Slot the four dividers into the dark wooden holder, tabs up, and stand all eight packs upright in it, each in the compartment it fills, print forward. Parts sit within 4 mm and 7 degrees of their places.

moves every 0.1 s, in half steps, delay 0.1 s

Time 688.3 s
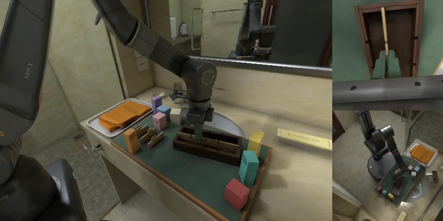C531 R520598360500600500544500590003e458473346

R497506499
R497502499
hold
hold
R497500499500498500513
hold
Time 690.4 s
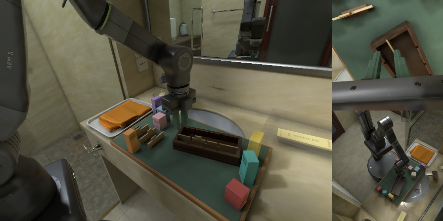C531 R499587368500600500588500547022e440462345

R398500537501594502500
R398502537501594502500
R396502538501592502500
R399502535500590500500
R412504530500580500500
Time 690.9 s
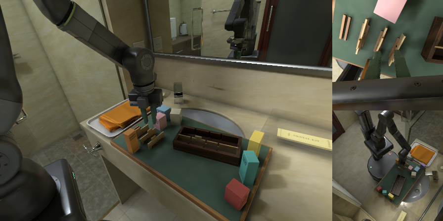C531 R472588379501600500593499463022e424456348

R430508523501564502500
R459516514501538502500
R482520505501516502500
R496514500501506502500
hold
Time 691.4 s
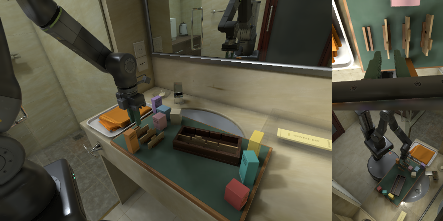C531 R461592383500600500576500435022e420457351

hold
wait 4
R502500499
hold
hold
R499498498
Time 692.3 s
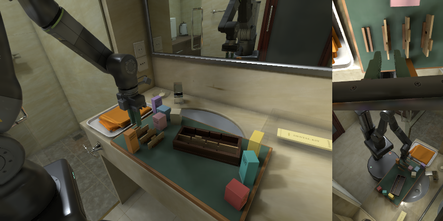C531 R462592383500600500576500435022e421457351

R499500498
R499512498
R499528498
R500536500
R499538498
R499534498
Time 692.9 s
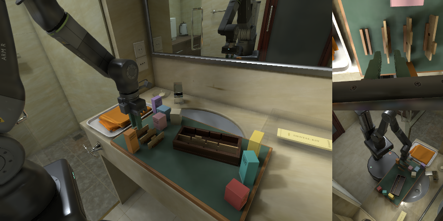C531 R462598383500600500576500435022e425460356

R499526498
R499512498
hold
hold
R499498498502500499478
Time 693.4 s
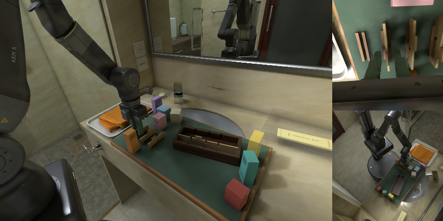C531 R462603383500600500576500435022e426462359

hold
hold
hold
hold
hold
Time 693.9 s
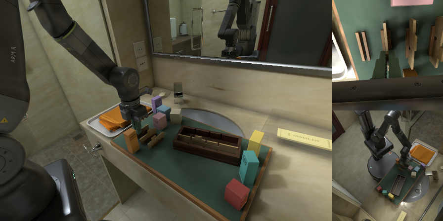C531 R462603382500600500576500435003e426462359

hold
hold
R500472500
R502440499500504500500
R508412495500518500500
R521402492498534501500
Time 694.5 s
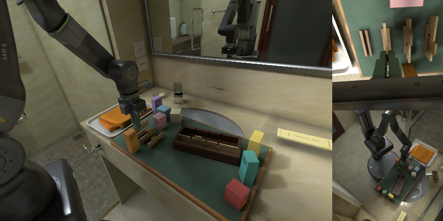C531 R463592382500600501572500431003e421457350

R536422486498556501500
R549454483498574501500
R557482485498586501500
R560500486498592501500
R559508484499592503500
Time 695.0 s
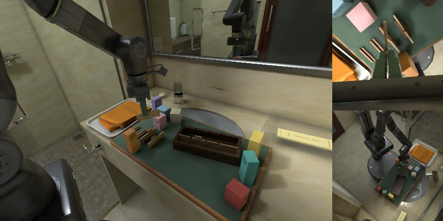C531 R476580379499600500510500401003e423455344

R560508483501592502500
R559508481500592500500
R558508482500592500500
R559508484501592502500
R560506486503594501500
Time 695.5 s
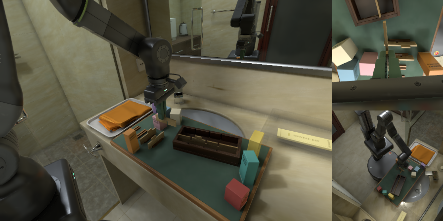C531 R492583374497600502430499428003e434459345

R560506483502594499500
R559506481502592499500
R559508484502592499500
R557510485502590499500
R552512486502580499500
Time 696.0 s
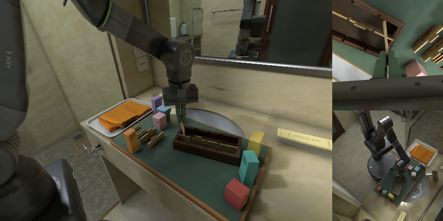C531 R509585370500600505400500508003e444464345

R542516488502564499500
R528522492502544499500
R516526495500526500500
R505518497500512500500
hold
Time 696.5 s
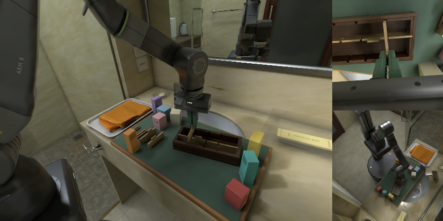C531 R516591368502600505410499544003e451468346

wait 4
R497498499
hold
hold
R498502501
R497506502
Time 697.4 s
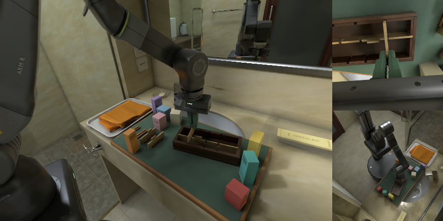C531 R516591368502600505410500544003e451468346

R497508499
R496506498
R498504497500502500500
R498504497
R498506497497500502500
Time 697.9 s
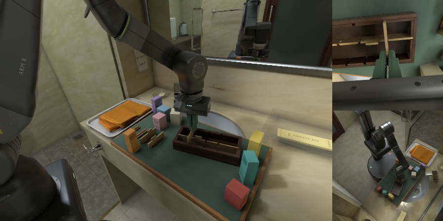C531 R516593368502600505411500545003e452469346

R497508499492500503500
R498512501490500504500
R498510501
R498506501498500501500
hold
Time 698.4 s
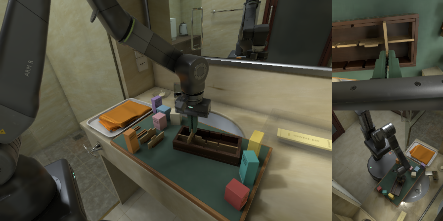C531 R516596368500600500410500544003e454471349

hold
hold
R499504498
R499512498
R497516499
R497516499
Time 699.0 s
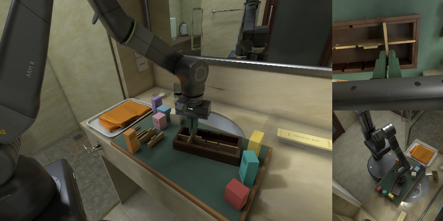C531 R516598368500600500410500544003e455472350

R497510499
R499506498
hold
hold
R497500499
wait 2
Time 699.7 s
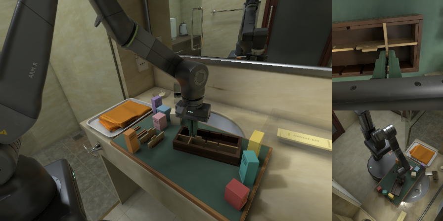C531 R516600368500600500410500544003e456473350

hold
R497500499500500500513
hold
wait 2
R500498500
hold
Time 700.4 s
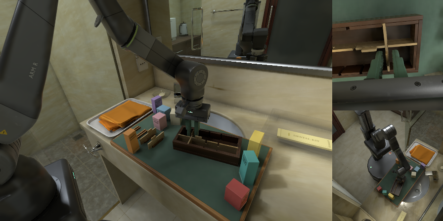C531 R516600368500600500410500544016e456473350

hold
hold
R497474499
R497448499500498500500
R493434500500490500500
R488434503500478500506
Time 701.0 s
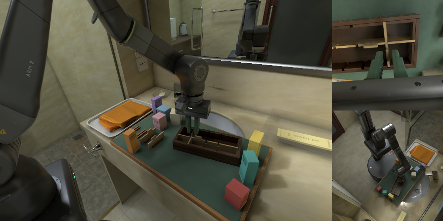C531 R516593368500600500410500543016e451469348

R475450506500456500500
R465472508500434500500
R459492510500420500500
R455502512500414500500
R454504513500414500500
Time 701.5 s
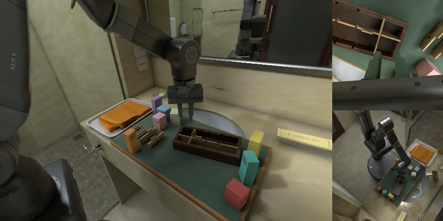C531 R508585370500600500401500489022e443463346

R454502510500414500500
R454504510500412500500
R455504512500412500500
R454504510498414501500
R454504510500414500500
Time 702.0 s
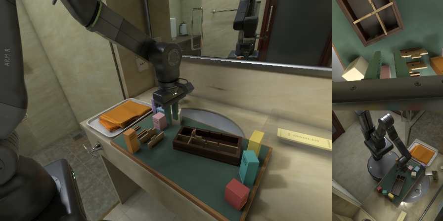C531 R496586374501600500441500419022e436461347

R455502512501412502500
R454502510501412502500
R454504510500414500500
R454504510500414500500
R457504511500414500500
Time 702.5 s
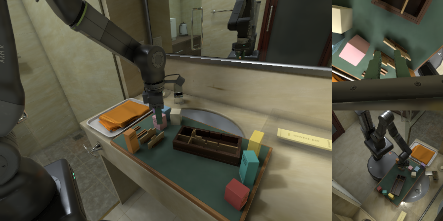C531 R483587377500600500519500402022e430458348

R459504510500418500500
R462506507500430500500
R473510505500448500500
R483516504500470500500
R493520500500486500500
